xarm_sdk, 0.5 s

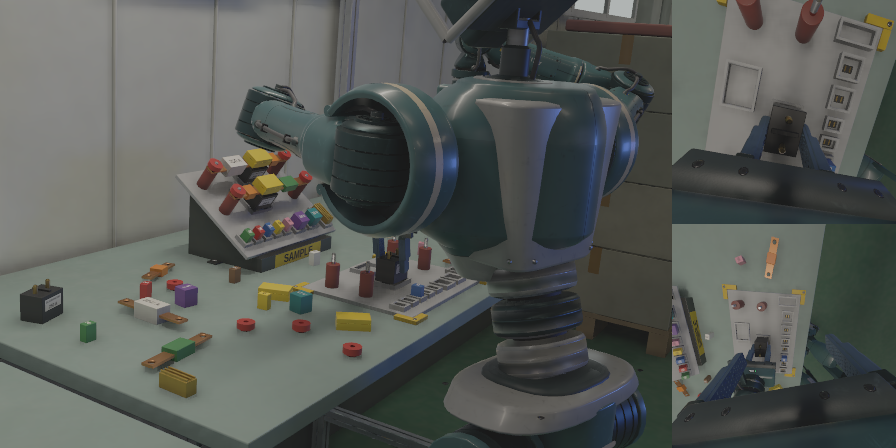R 348 -315 261, 0 0 -100, -85 -53 0, 110. L 387 -191 49, 6 -25 -97, -97 -26 0, 40. Base. Camera -612 906 480, 71 -67 -24, -67 -74 7
right.set_servo_cartesian([347.9, -315.0, 260.8, -179.9, -0.3, -58.3])
right.set_gripper_position(850)
left.set_servo_cartesian([387.4, -190.9, 49.2, 179.9, -14.7, -75.1])
left.set_gripper_position(307)
base.move(0.0, 0.0, 0.0)

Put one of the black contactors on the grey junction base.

right.set_servo_cartesian([347.9, -314.8, 260.9, -179.8, -0.3, -58.3])
left.set_servo_cartesian([387.1, -191.1, 40.2, 180.2, -15.1, -75.2])
left.set_gripper_position(0)
base.move(-0.2, -0.1, 0.0)
